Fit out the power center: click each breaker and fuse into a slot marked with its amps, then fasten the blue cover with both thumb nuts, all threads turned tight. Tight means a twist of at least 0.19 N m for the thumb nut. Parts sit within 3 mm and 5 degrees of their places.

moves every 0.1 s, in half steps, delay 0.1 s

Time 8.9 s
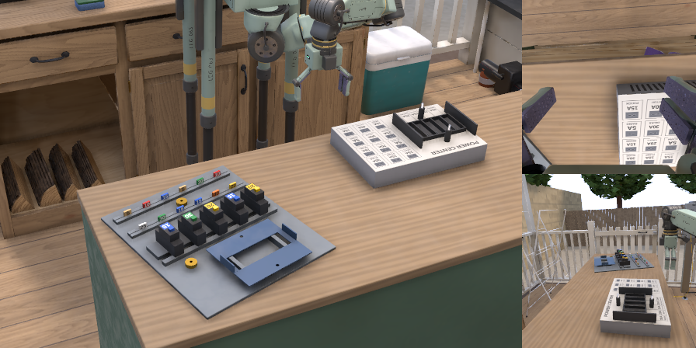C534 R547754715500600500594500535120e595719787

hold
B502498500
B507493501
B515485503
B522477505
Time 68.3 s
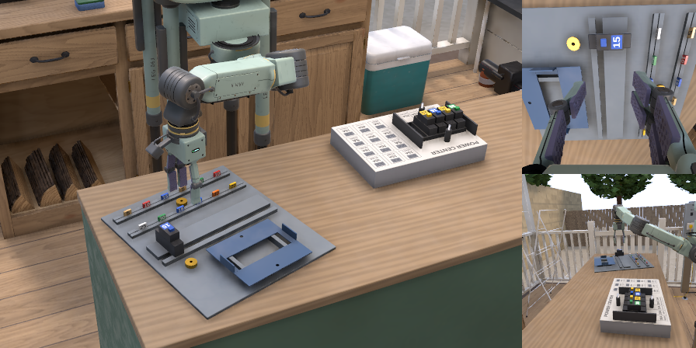C534 R465748596500600501438499578057e519710664

R465556473
R487554485
R497542494
R501522499
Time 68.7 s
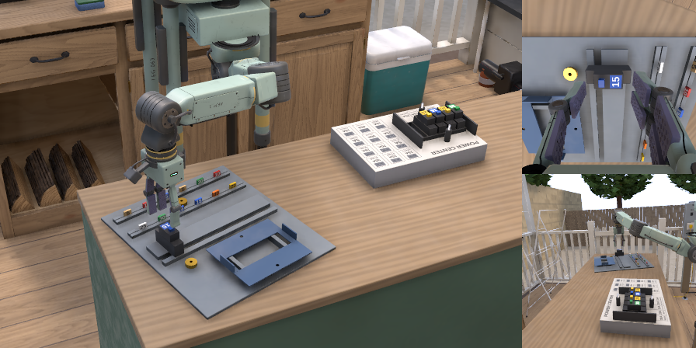C534 R456759590501600500436500577058e511716658

R501510499
hold
hold
hold
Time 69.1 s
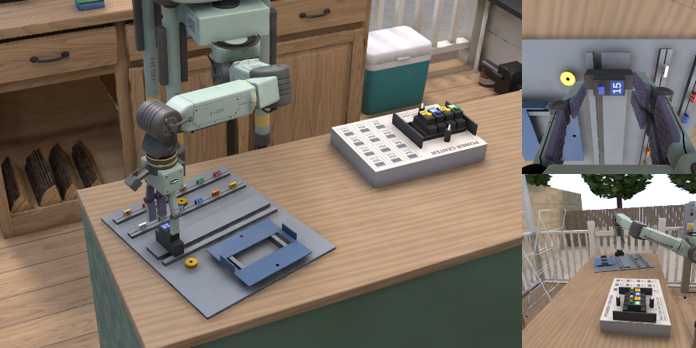C534 R456762589500600500436500577058e512717658

R500510500
R500522500
R501528501
R500524500
R500516500
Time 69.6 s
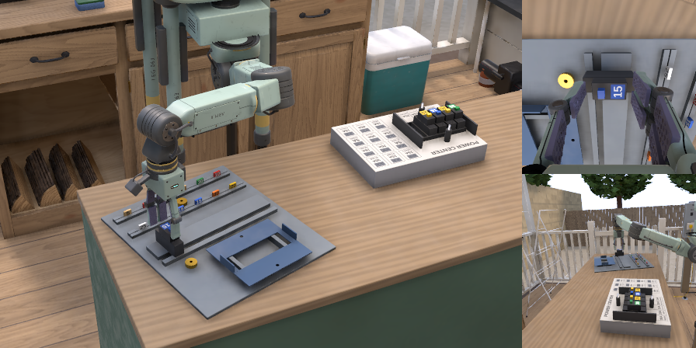C534 R456765589500600500436500577057e514718658

R500510500
hold
hold
R500500500500500500460
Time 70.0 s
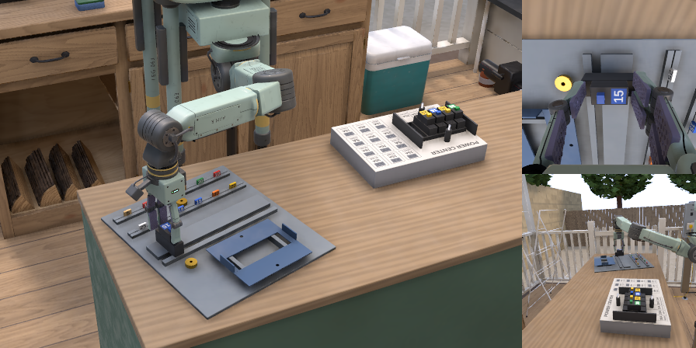C534 R456768589500600500436500577058e514719658

R500500500500500500460
R500500500500500500460
R499500501500500500460
R500500500500500500460
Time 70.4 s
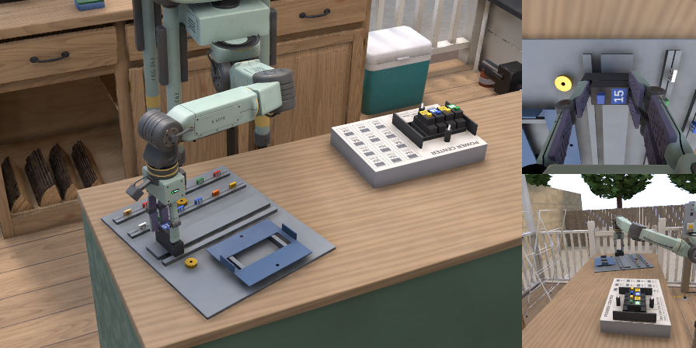C534 R456768589500600500436500577045e514719658

R500500500500500500490
R500500500500500500490
R500500500500500500490
hold
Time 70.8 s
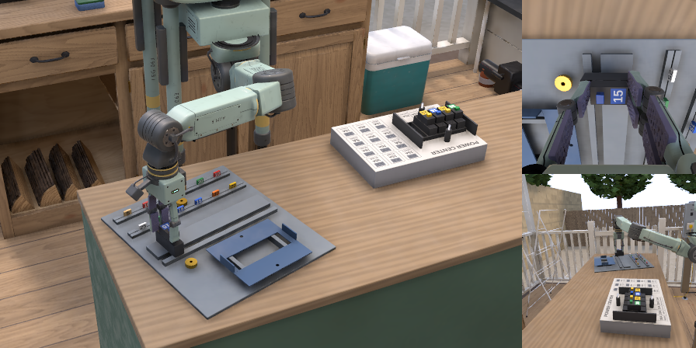C534 R456768589500600500436500577044e514719658

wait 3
R500482500
R501460501
R506430505
R512410511
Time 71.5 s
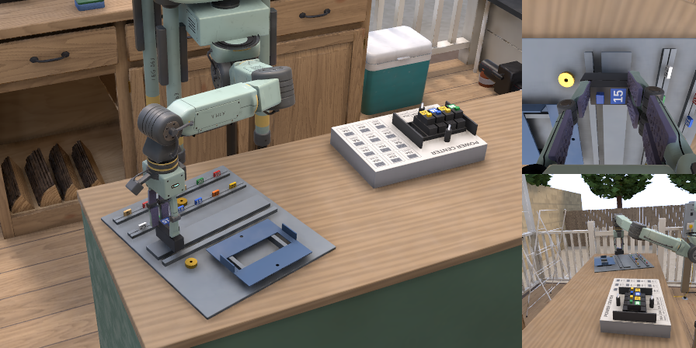C534 R457762589500600500436500577044e514718658

R529404521500502500500
R550412535
R570434548500504500500
R583456558501504499500
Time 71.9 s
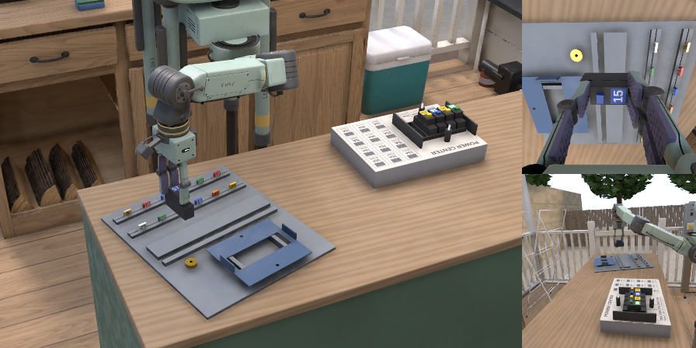C534 R464744595500600499437501578044e516709663

R593480564501504499500
R595494566501504499500
R598500568501506499500
R593500567
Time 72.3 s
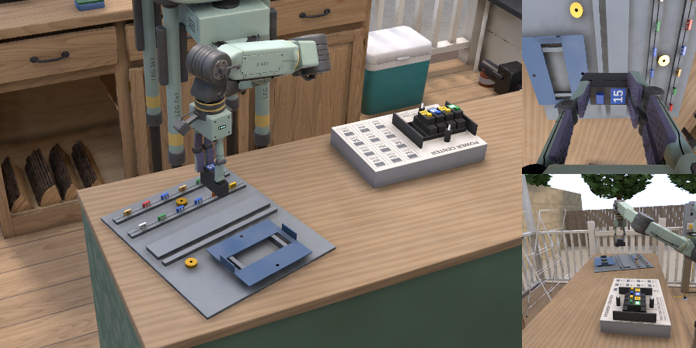C534 R483740608501600498440502580044e534705675

R596502567501504499500
R596502567500504500500
R598500568500506500500
R595500568
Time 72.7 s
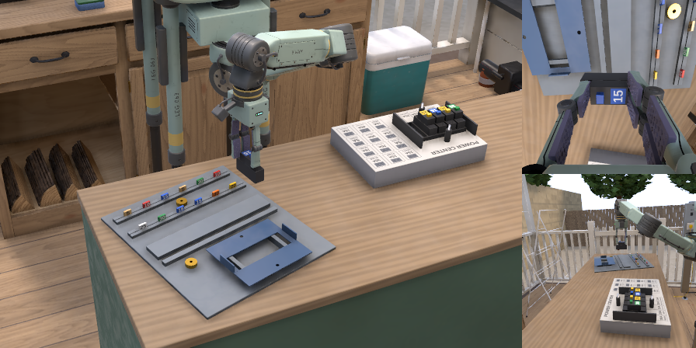C534 R502740623501600498443503582044e551706691

R596500567503504500500
R596500567503504500500
R595500566501506499500
R596502567
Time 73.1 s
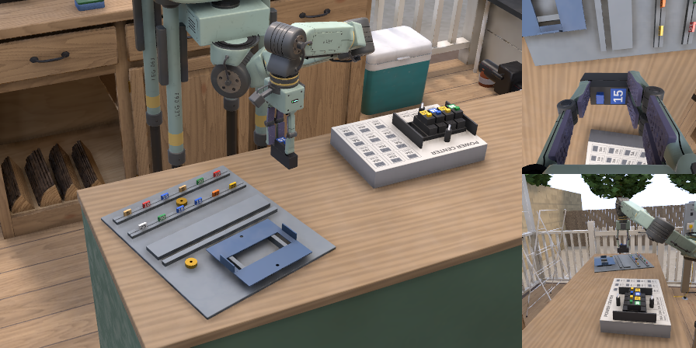C534 R521739637501600498445502584044e564709708

R598500568501504499500
R596500567500506500500e526514595
R595500566e515500601
R592500566501504499500e510502596
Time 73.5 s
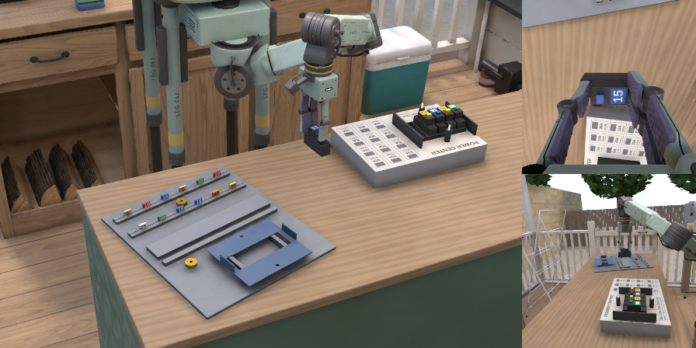C534 R541740651501600497449503586044e571714727

R595500566501504499500e500496595
R596500567500506500500e498504591
R593498567499504499500e491498584
R595498566500504497500e486496580
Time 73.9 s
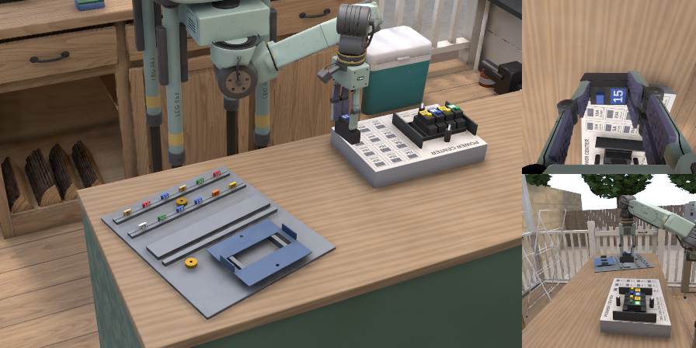C534 R561740665501600497452503588044e572714747

R595500566500504497500e489504568
R593500564500504500500e487502561
R595500566500504500500e482496557
R592498566500504497500e485502549
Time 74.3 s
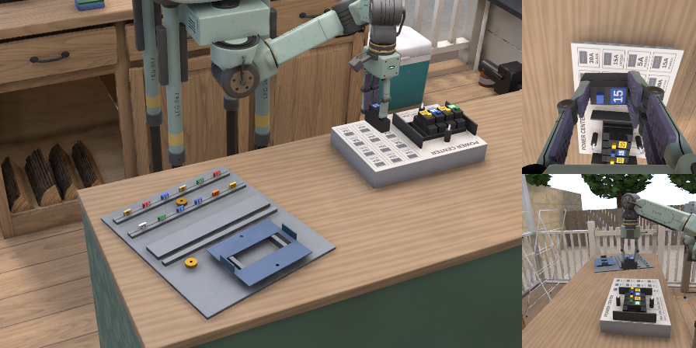C534 R581740680501600496454504589044e569715762

R590500564500506497500e489508539
R592506563e483494536
R589518560500504500500e486498533
R574530552500504497500
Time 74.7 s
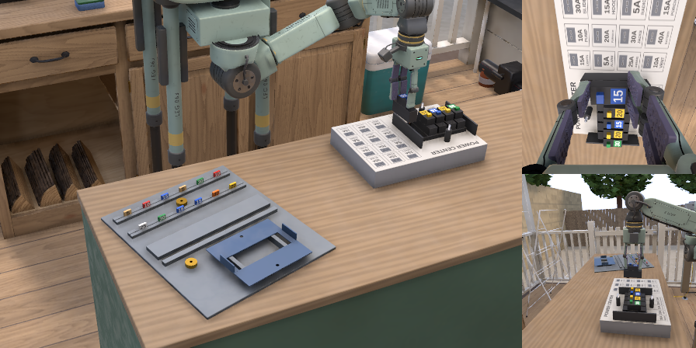C534 R600741694501600496457504590044e566715771

R545548531
R517556511
R501550501
R499536499
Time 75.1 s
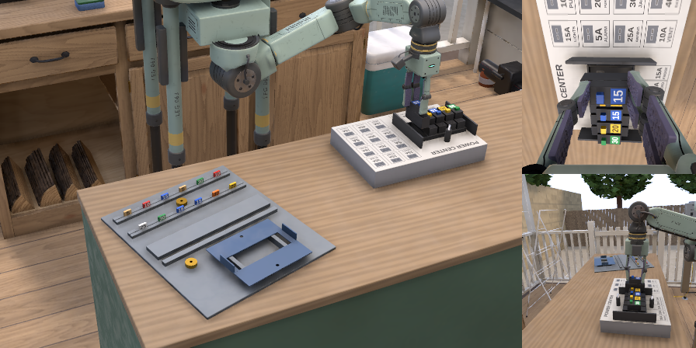C534 R608751700503600496459505591044e566719776

R499516499
hold
R499500499
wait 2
R500502500
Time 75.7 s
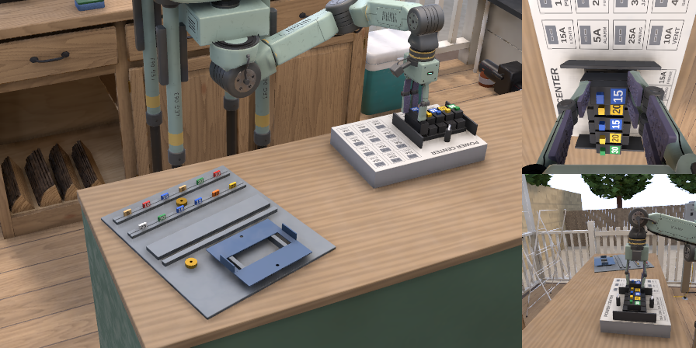C534 R608754699503600496459505591044e566722777

R501506501
R501508501
R500508500
R499504501
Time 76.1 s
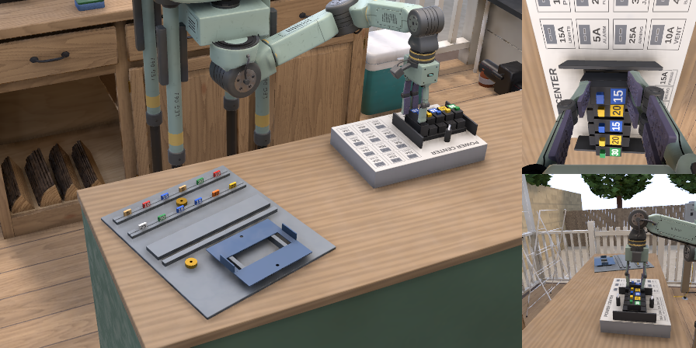C534 R608755699503600496459505591044e566723778

R499502504
R500500503503500503500
R500502497507500504500
R501504496507500504500
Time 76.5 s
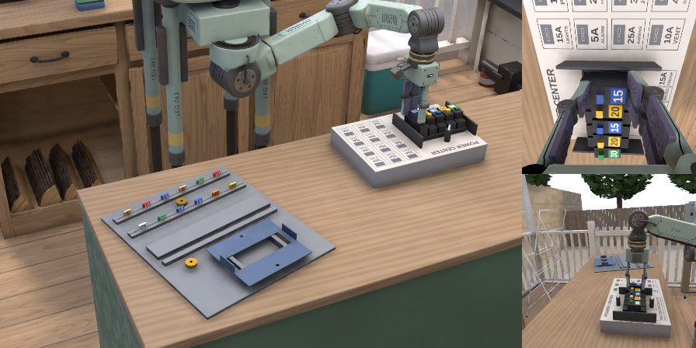C534 R608756700501600497459503591044e566723778

R500504497
hold
hold
R500512500
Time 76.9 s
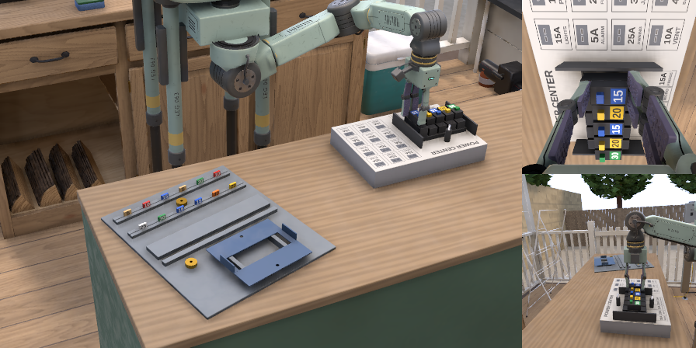C534 R608757699500600499459501591044e567722776

R500522500
R501526499
R500528500
hold
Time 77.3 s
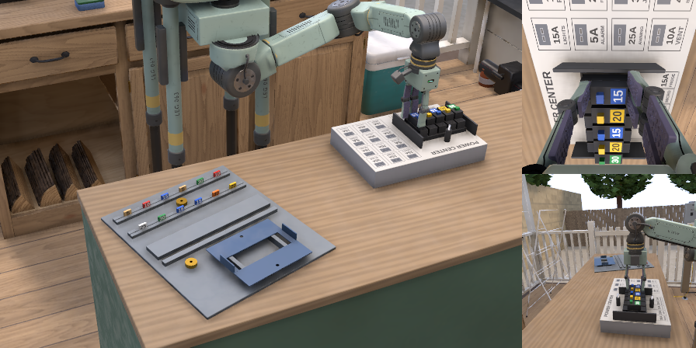C534 R608758699501600499459501591044e567723776

hold
R500514500
R500500500
R500496500
hold
